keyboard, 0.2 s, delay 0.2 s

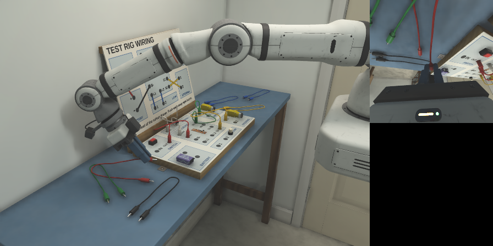R -111 460 755, 59 81 -4, 6 0 100, 11. Base. Camera 1346, 0 43 90, 100 0 0

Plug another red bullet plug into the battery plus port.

> a10 r43 i1 j4 x10
